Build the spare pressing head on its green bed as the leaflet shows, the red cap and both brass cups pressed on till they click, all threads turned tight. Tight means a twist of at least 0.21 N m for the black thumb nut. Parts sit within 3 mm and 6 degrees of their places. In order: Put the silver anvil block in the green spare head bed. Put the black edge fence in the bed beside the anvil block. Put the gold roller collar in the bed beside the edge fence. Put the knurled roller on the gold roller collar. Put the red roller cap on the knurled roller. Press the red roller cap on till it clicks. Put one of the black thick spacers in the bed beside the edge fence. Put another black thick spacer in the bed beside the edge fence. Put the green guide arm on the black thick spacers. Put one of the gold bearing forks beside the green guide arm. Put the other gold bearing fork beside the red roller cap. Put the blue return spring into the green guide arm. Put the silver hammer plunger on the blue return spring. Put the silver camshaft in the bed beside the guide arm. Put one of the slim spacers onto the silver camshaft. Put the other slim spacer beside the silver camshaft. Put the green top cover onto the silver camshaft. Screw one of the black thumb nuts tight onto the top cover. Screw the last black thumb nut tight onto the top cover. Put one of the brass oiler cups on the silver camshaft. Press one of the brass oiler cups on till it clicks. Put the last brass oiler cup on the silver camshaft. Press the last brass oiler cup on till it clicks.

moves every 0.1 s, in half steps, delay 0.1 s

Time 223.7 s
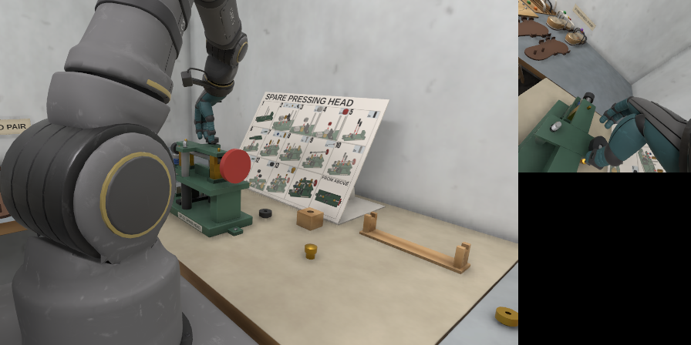C515 R471532446500600500457500590046t511506605i518565605m503565605e481465348

R495500547t504508500
R520498542t501507500
R539498530t498505500
R551498512t496503500
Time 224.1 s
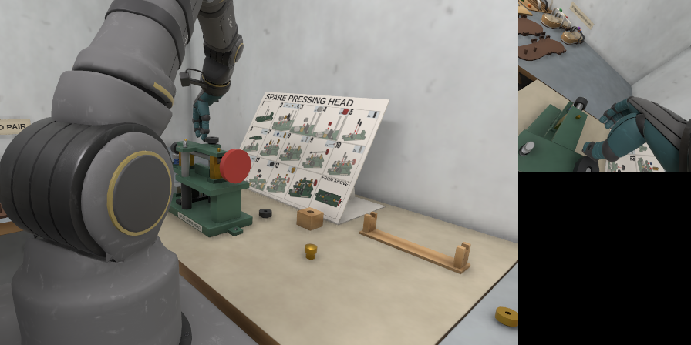C515 R470532454500600500457500590038t518514605i518565605m503565605e481468354

R553500492t496501500
R539500468t496499500
R518498452t498498500
R497498444t499497500
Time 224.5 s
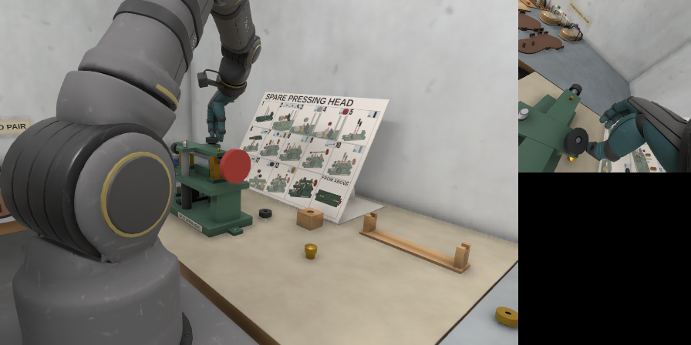C515 R478533452500600500457500590036t514516605i518565605m503565605e484469354

R484498446
R483498464t500498500
hold
hold
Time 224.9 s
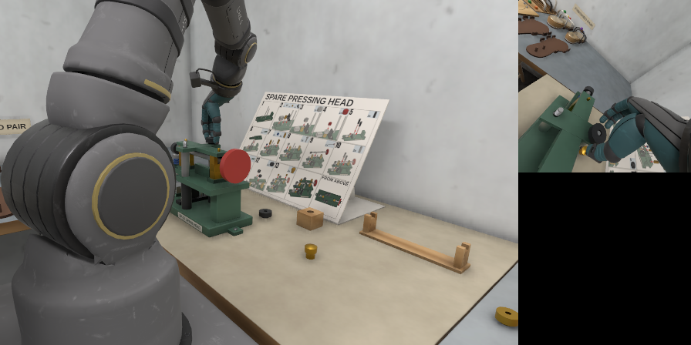C515 R475532443500600500457500590039t513514605i518565605m503565605e482464346

hold
R499498510
R493500516
R483500515
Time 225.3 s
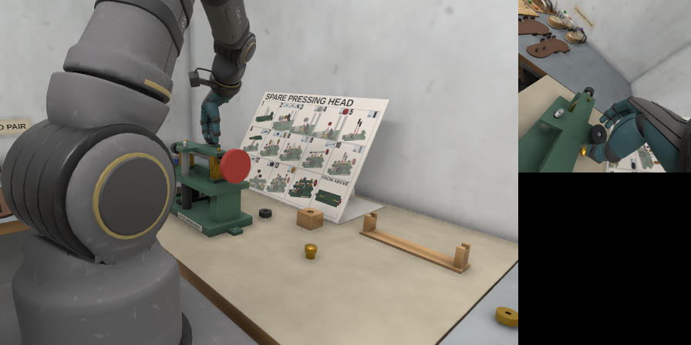C515 R475532444500600500457500590039t513513605i518565605m503565605e482464346

R472500507
R467498511t501502500
R464498521t502505500
R478498537t502507500
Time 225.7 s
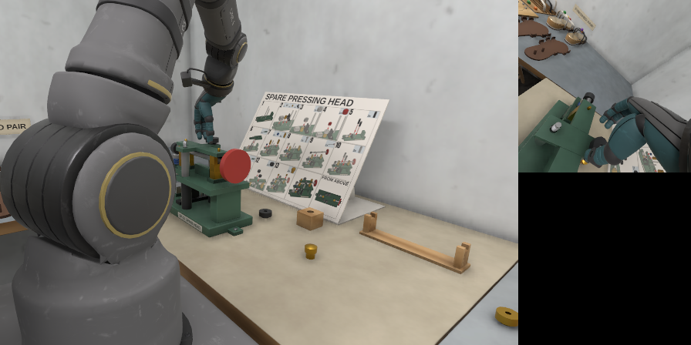C515 R470532446500600500457500590044t512508605i518565605m503565605e481465348

R497500546t500509499
R523500542t499507499
R541500529t497504499
R550498510t498499500
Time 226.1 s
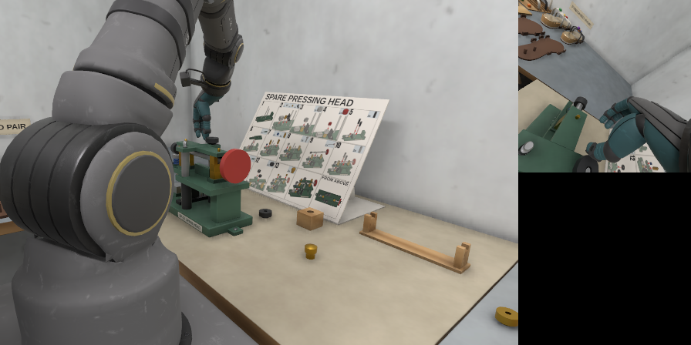C515 R471533454500600500457500590035t514517604i518565605m503565605e483470355

R550498491
R539500468t500497501
R519500454
R497498444
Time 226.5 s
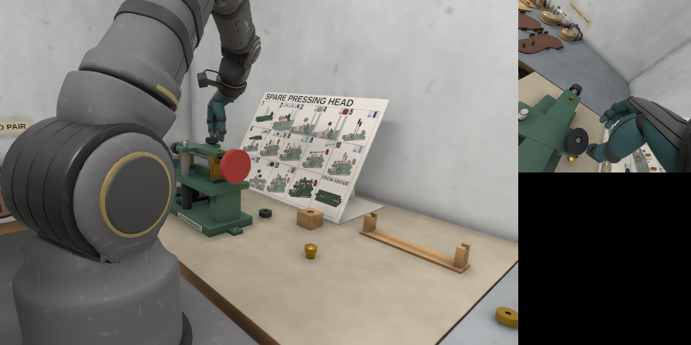C515 R478533452500600500457500590038t513514604i518565605m503565605e485469354

R483496447
R483496464
R491498482
hold
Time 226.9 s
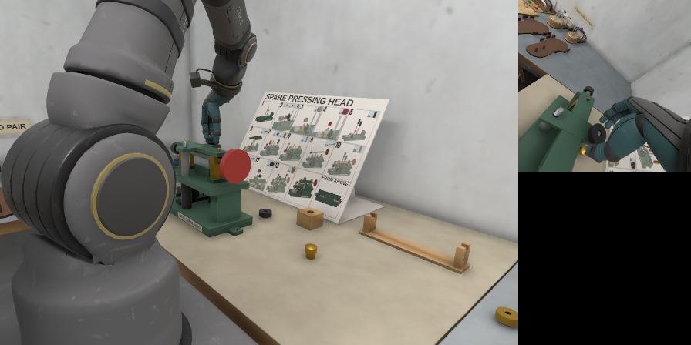C515 R475532444500600500457500590039t513514605i518565605m503565605e483464346

hold
hold
Rt500506500i500495500m500495500
hold
Rt500506500i500495500m500495500
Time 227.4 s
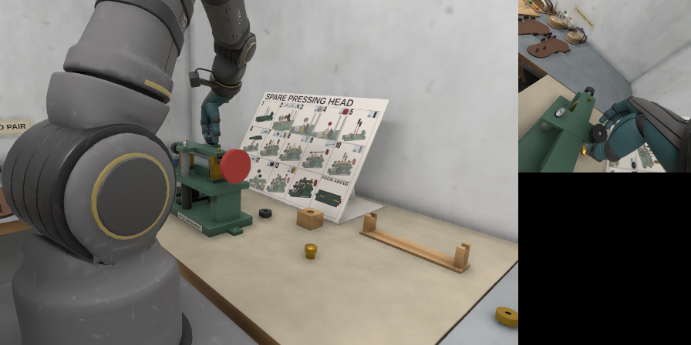C515 R475532443500600500457500590034t513516605i518563605m503563605e482464346

Rt500505500i500495500m500495500
Rt500505500i500495500m500495500
Rt500500499i500495500m500495500
Rt500502499i500499500m500499500
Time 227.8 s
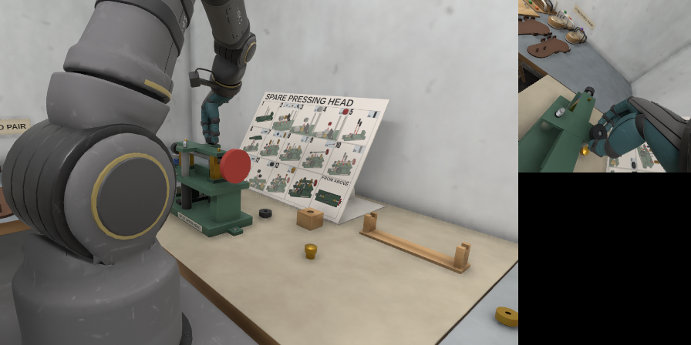C515 R475532443500600500457500590025t513520605i518557606m503557606e482464346

Rt502524491i499486495m500493497
Rt506544477i499473487m501486493
Rt509552462i499464479m501480490
R503498501500502500500
R503498501500504500500i499465479m501479490
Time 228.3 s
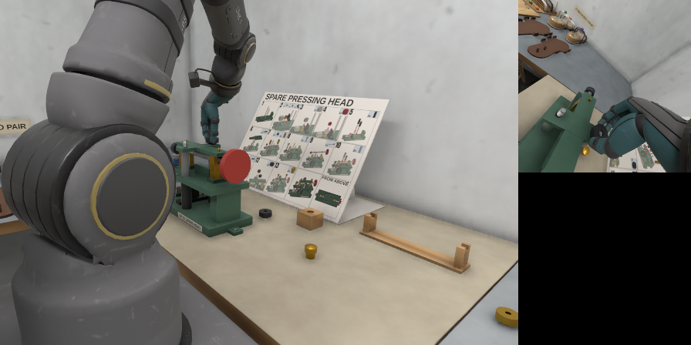C515 R475533443500600500457500590019t515524604i518555605m503556605e482464346

R503498501500508500500
R503496501500512500500
R503496501500518500500
R503496501500522500500
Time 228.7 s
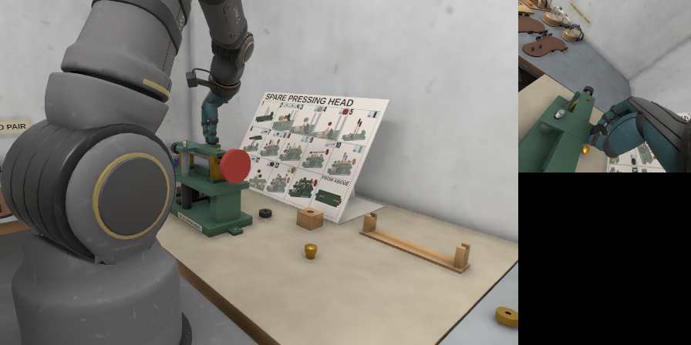C515 R475533443500600500462500592018t518525604i518555605m503555605e482464345

R502498499500524500500
R502498499501526502500t503548463
R502496499501528502500
R502496499500528500500
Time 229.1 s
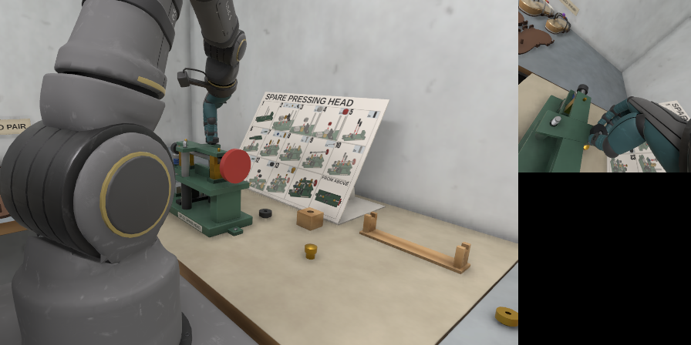C515 R475533443500600500477500597017t518525604i518555605m503555605e479463344

R502496499500528500500
R503496498500528500500
R503496498500528500500t502548463m502480489
R503496498500528500500
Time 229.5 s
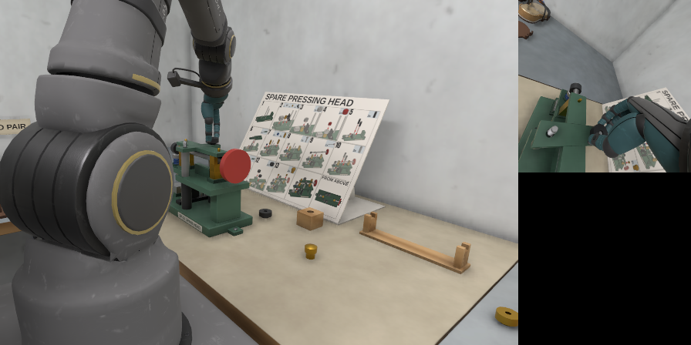C515 R475533443500600500494500600017t518525604i518555605m502555605e476462343

R504496500500528500500
R506496499500528500500t502547464i499465479m506480489
R506496499500528500500
R506496499500528500500
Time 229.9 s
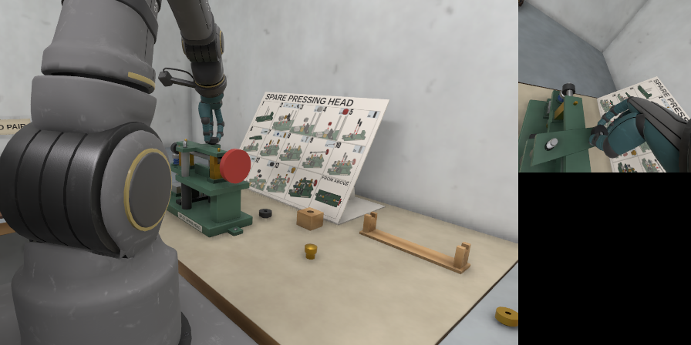C515 R475533443500600500511500599016t516526604i518555605m499554604e473461342

R508496498500530500500
R508496498500532500500t502548464m505478488
R508498498499536498500
R508498498499538498500
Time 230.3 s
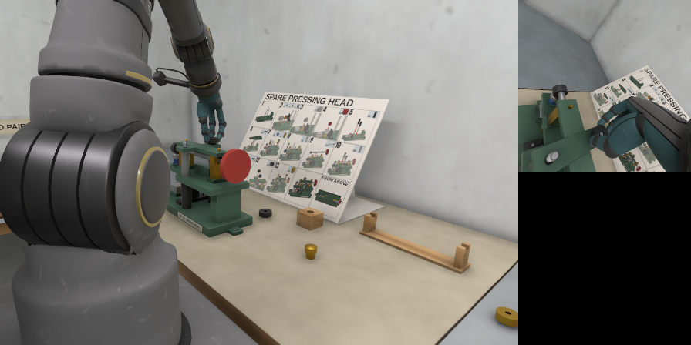C515 R475533444499600500530500596017t515525604i518555605m501555605e470461342

R508498498499542498500
R508498498500546500500
R510498497500548500500
R511498496498548501500i497468480
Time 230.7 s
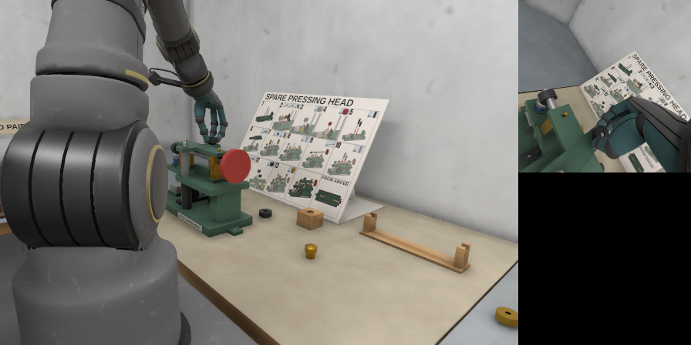C515 R474533444500600501553499585018t509525603i519553604m503558605e467462344

R511498496497548499500
R512496493497548499500e477512523
R512496493499548498500t514548465i497471482m501474486
R513496490497548499500
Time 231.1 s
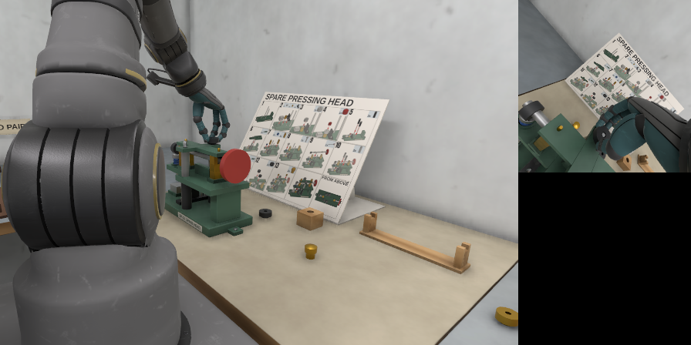C515 R474533444500600501575500566016t503526602i520550604m504559606e464464348

R513496490498548501500
R512496488498548501500t517548465i497471482m501473486
R512496488498548501500t517548463i497470481m502476489
R511496487497550499500
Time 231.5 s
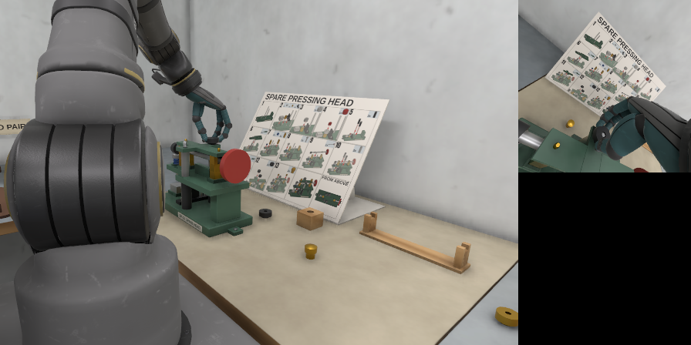C515 R474533445500600502591500542017t505525603i519551604m504559605e461467353

R509496488497550499500
R506498487497548499500
R505498488498548501500t509549461i497467479m505480490
R503498489497548502500
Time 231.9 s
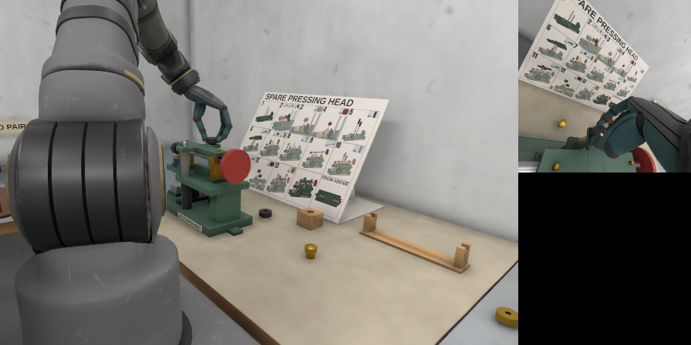C515 R475533445500600501599499513017t515525604i519553605m499555605e458471359

R503498489497548502500
R501498490496548500500t504549462i497466478m506482491
R501498490497548499500
R501498490498548501500
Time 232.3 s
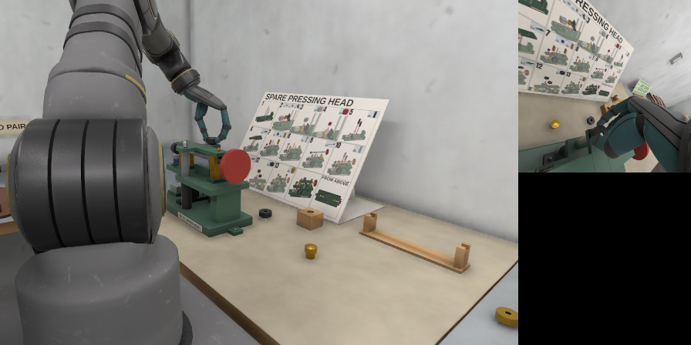C515 R476533445500600501599500483017t514525604i519553605m502556605e457478366

R501498490498538501500
Rt506549463i496467479
R500498488497508502500
hold
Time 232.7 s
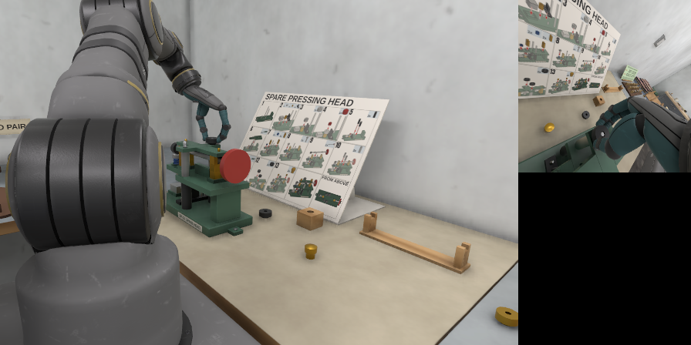C515 R476533445501600501593500464017t507525603i520552604m506558606e457485372

Rt516548463i496470481m498477489
R500496484
R500496493500500500500
hold
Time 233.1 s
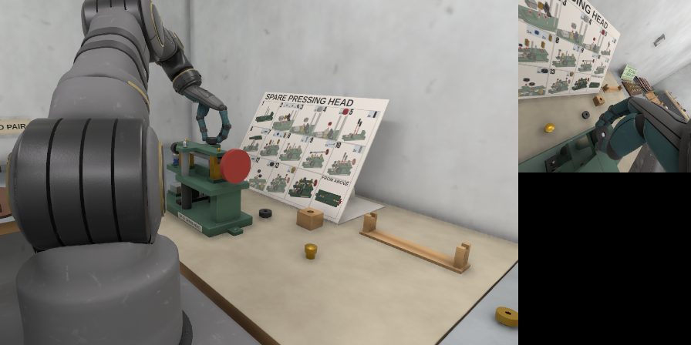C515 R476533445501600501593500463016t504525603i520550604m508558606e457486373

hold
hold
R501498497500500500500
hold
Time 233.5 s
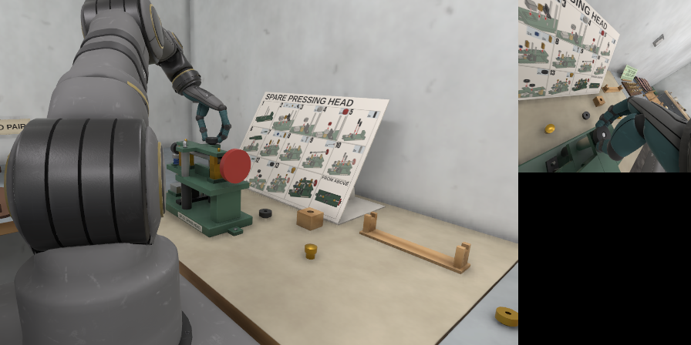C515 R476533446502600502593499463016t502526602i520549604m509559606e457487373

hold
hold
Rm495476488
R501498497500500500500
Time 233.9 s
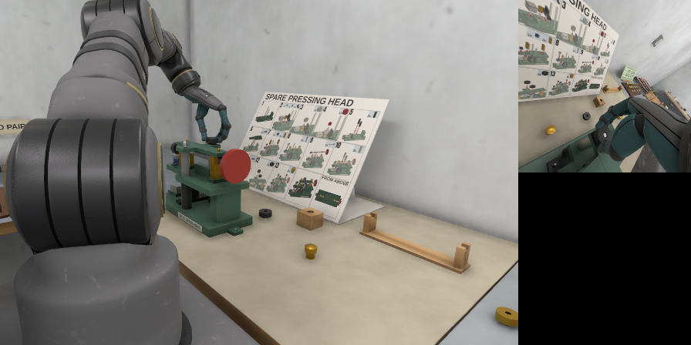C515 R476533446503600502593498463013t498527601i519548603m509559605e456487373

Rt524547464
hold
R501498495
Rt524544469i497477485
Rt512524492i498489495m498489497
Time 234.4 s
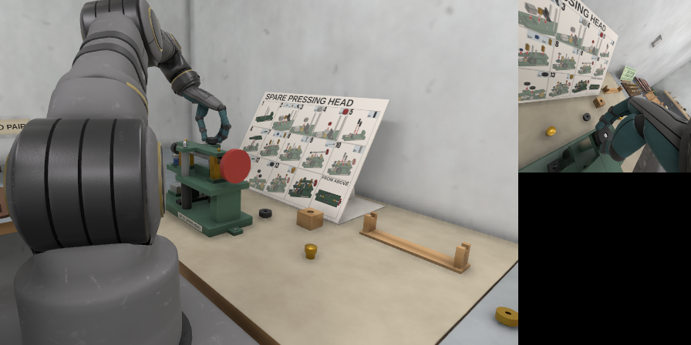C515 R476533446504600503593498463013t497527601i519546603m507559606e456488373

Rt500499500i500501500m500500501
Ri500501500m500501500
Rt500499500i500502500m501502500
Rt501499499m500502499
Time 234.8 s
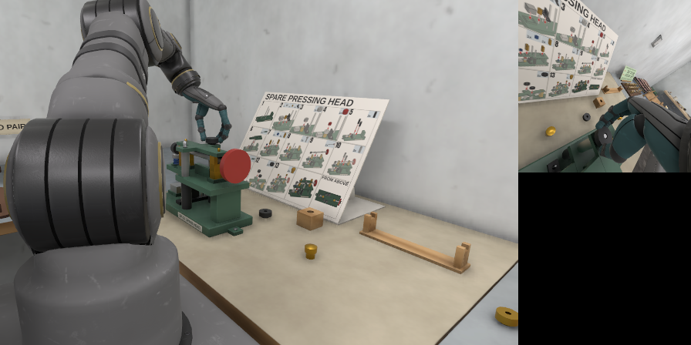C515 R476533446504600503593498463018t496524601i519549603m507561606e456488373

Rt501498500i500503500m501503500
Rt509488501i500513501m499508499
Rt513487503i500518502m497508500
Rt512491503i499519501m497504500
Rt508498502i498507501m497500500
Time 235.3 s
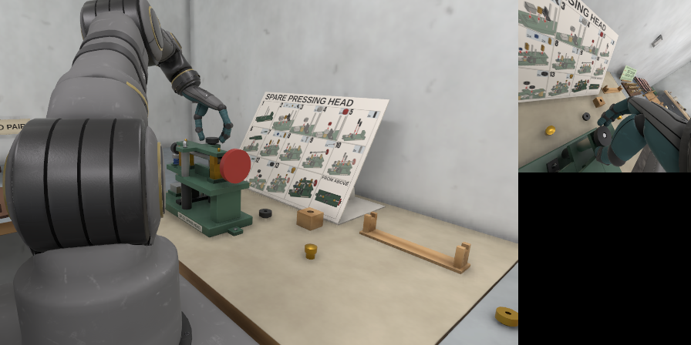C515 R476533446503600503593498463036t504515603i519560605m507568606e456488373

R500498493496492505500i499499500m498497500
R501496486494482506500i499496500m499496499
R501496483496462505500t501501500
R502498487497442502500t501500500
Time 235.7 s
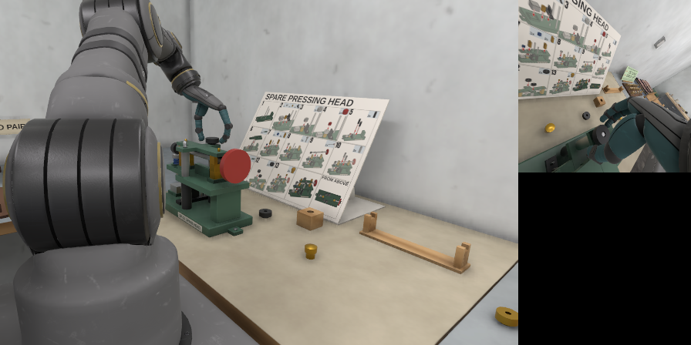C515 R475533445501600501594499467041t511513604i518566605m504567606e457485372

R501498495500424500500t501500500
R502498499500414500500
R502498499500410500500
R501498497500410500500
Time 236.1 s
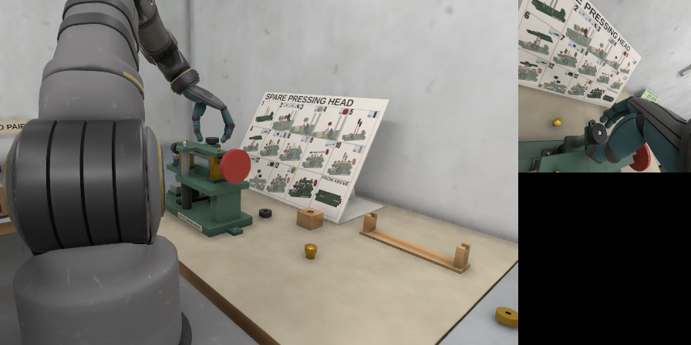C515 R475532444500600500600500509039t512513604i518565605m504565605e457473361

R501498497500410500500
R502498499501410502500
R502498499501410502500
R502498499501410502500
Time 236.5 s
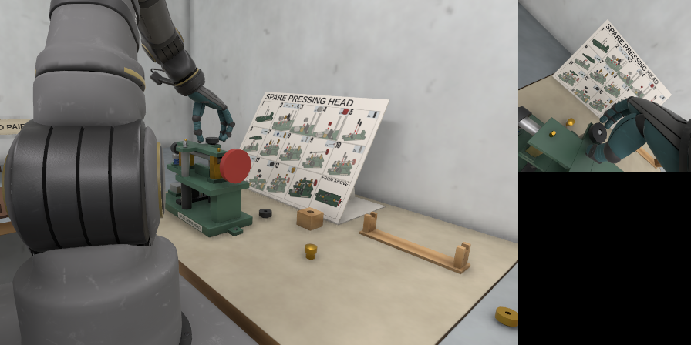C515 R475532443500600500579500561039t512513604i518565605m504565605e463465349

R502498499500410500500
R504498500500410500500
R504498500500410500500
R504498500500410500500
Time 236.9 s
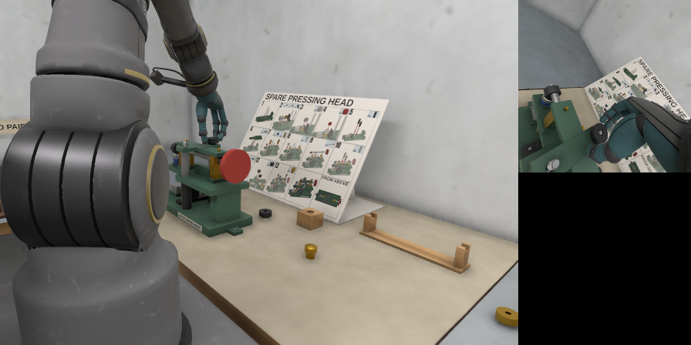C515 R475533443500600499534501594039t512513604i518565605m504565605e469461343

R503500501500412500500
R503500501501416502500
R503498501501430502500
R503498501501448502500
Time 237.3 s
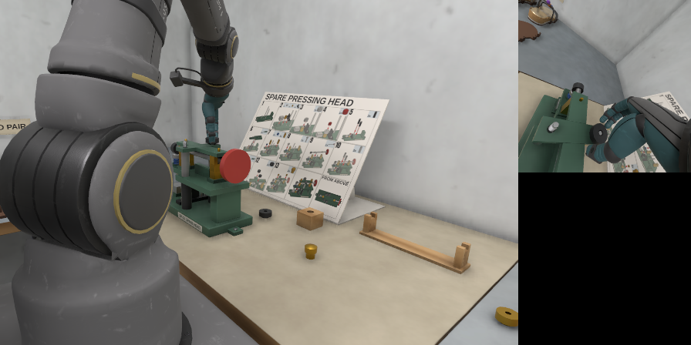C515 R475533443501600499480501598039t512513604i518565605m504565605e477462344

R500498500501470502500
hold
R502498499500496500500
hold
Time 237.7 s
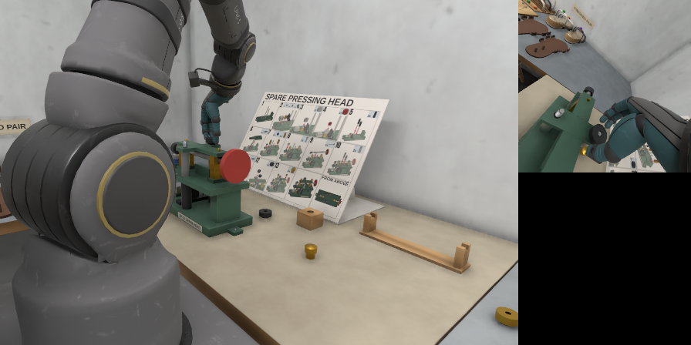C515 R475532444500600500457500590039t512513604i518565605m504565605e481464346

hold
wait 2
Rt500504500i500496500m500497500
Rt500505500i500495500m500496500
Ri500495500m500496500
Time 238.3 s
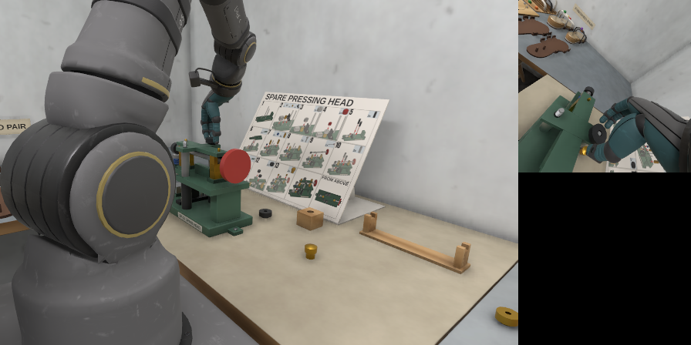C515 R475532444500600500457500590036t512515604i518564605m504564605e481464346

Rt500504500i500495500m500496500
Rt500504500i500495500m500496500
Rt500504500i500495500m500496500
Rt500499500i500497500m500496500
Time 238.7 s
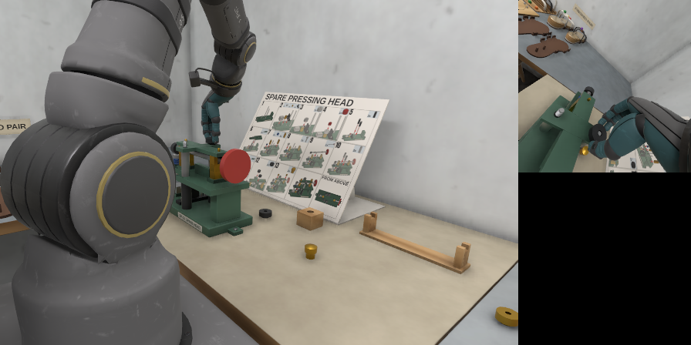C515 R475532443500600500457500590027t513519605i518558605m504559605e481464346

Rt500499500i500501500m500496501
Ri500501500m500496501
Rt502518496i500488497m500496499
Rt504537484i499475490m500490494
R501500497t504538483i499475490m500488494
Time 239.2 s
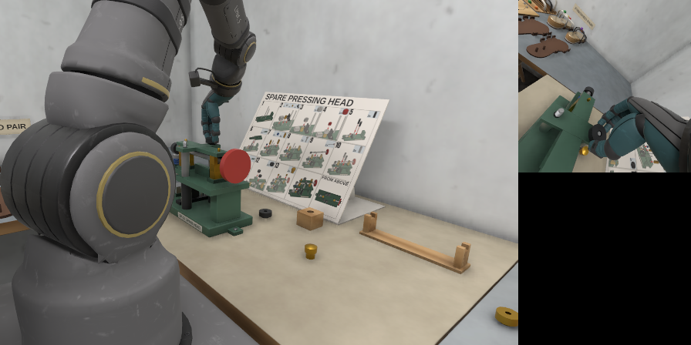C515 R475532444500600500457500590023t513521605i518556605m504555606e481464346

Rt505539480i499473488m500487494
R502498499500504500500t506540479i501472487m501487494
R502498499500506500500
R500498500500512500500t506539479
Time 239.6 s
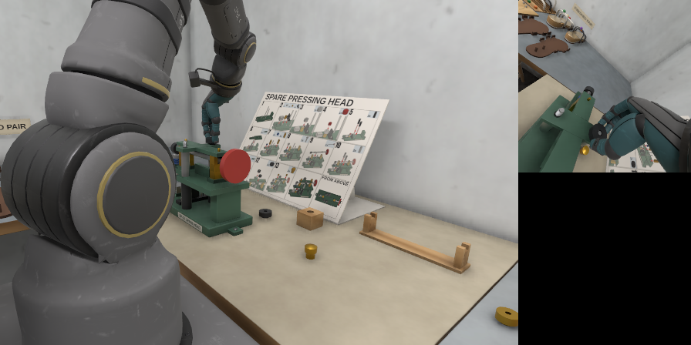C515 R476532443500600500458500591020t512523604i517556605m503555605e481464346

R500498500500516500500
R501498497500520500500
R501498497500522500500t507542475i500469485m501486494
R501498497500526500500t508544472i499467483m501485493
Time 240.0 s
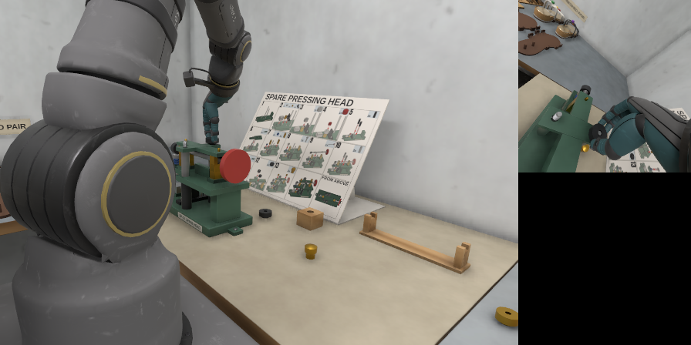C515 R475532443500600500468500595020t511523604i517556605m503555605e479463345

R500498500501528502500t508542475i499469484m500486493
R500498500501528502500t510545470i499466481m500483492
R500498500500528500500t512548464i497464478m500481490
R500498500500528500500
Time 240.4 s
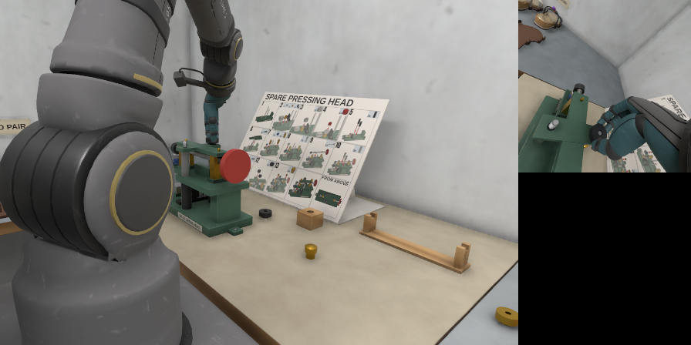C515 R475532443500600500484500599019t509523604i519555605m503555605e477462343

R502498499500528500500t512547467i498465480m502484492
R500498500500528500500t512548463i497463477m505485492
R500498500500528500500m505486493
R497498499500528500500t514547464i497462476
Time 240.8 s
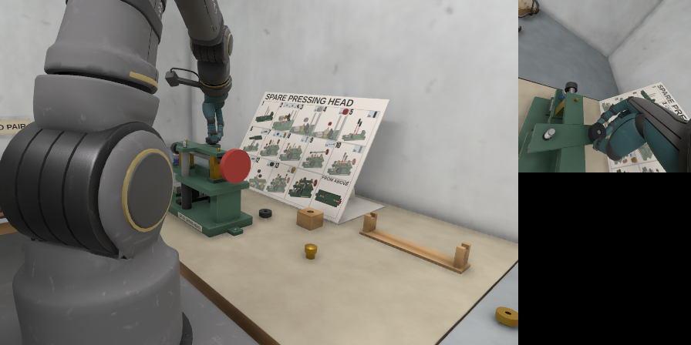C515 R476532443500600500502500600016t507525603i520556605m501552604e474461342

R496498500500526500500m502484492
R497498499498526501500
R497498499498528501500
R499502498500532500500t517539470i496465478
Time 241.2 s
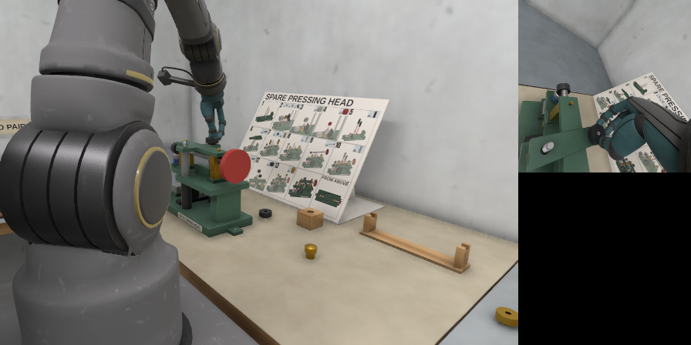C515 R475532444500600500518500598009t502532600i520554605m500553604e471461342

R501502497500536500500
R501502497500538500500
R502500496501540502500
R504500495501544502500
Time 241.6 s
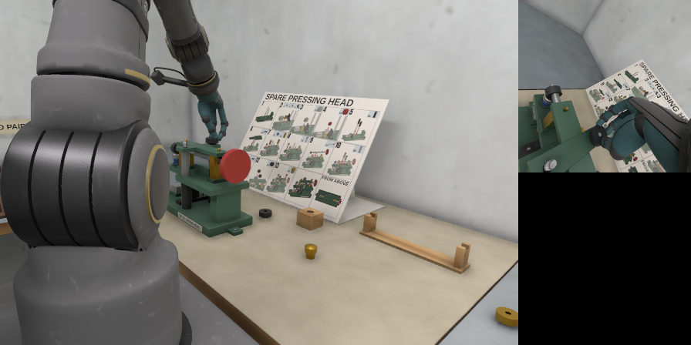C515 R475532444500600500539500592006t499534599i520552604m500553604e468461343

R504500495500546500500t522537471i496468480m504483491
R504500495500548500500
R503500493500548500500
R503500493500548500500
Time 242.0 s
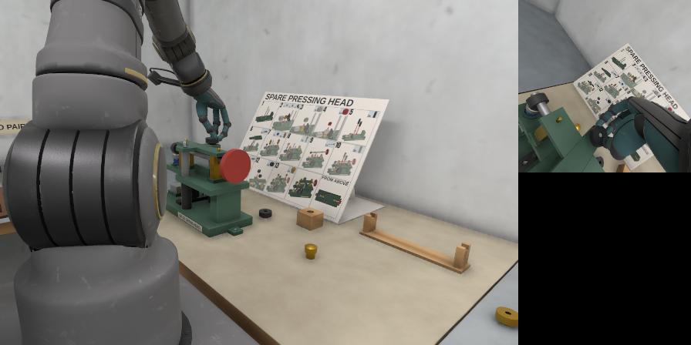C515 R475532444500600500563500577005t497534598i520551604m500553604e465463346

R503500493498548501500
R503500493498548501500t524537471
R503500493500548500500
R502500492500548500500
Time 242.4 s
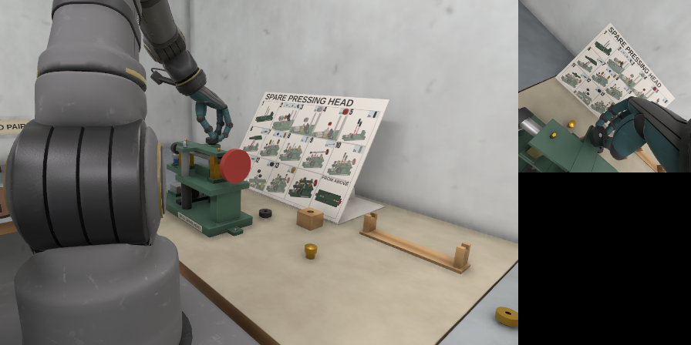C515 R475532444500600500583500556005t498534599i520551604m500553604e462465350

R502500492500548500500
R502500492500548500500
R500500493500548500500t524537470i496468479
R500500493500548500500
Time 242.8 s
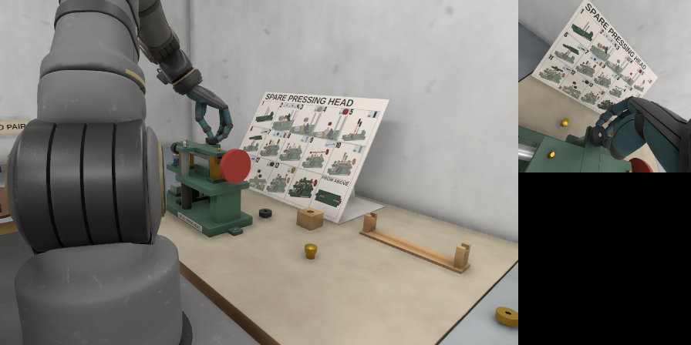C515 R476532444500600500596500529005t498534599i520552604m500553604e460469356

R500500493500546500500
R500500493500546500500
R500500493500546500500t525537469
R499500494500548500500
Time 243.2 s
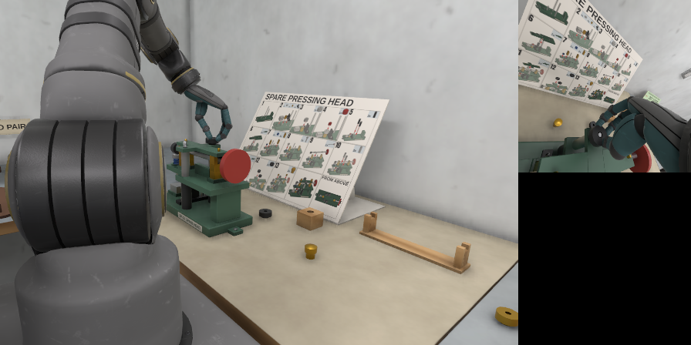C515 R476532444500600500600500501006t498534599i520552604m500553604e458474362

R499500494500548500500
R499500494500548500500
R499500494500542500500
R498500497500528500500
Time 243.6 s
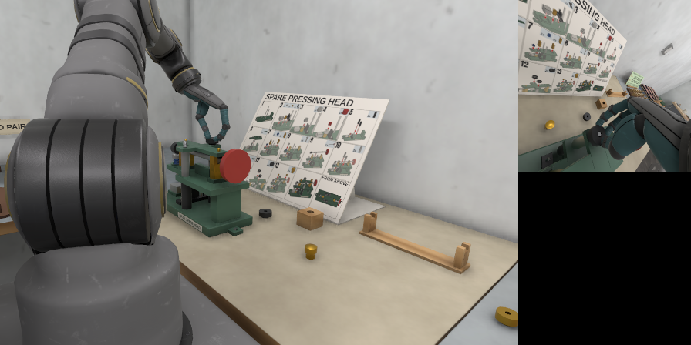C515 R476532444500600500596500471006t500533599i521553605m500552604e457482369

Rt524538467i496466478m504485491
hold
R498500497
hold
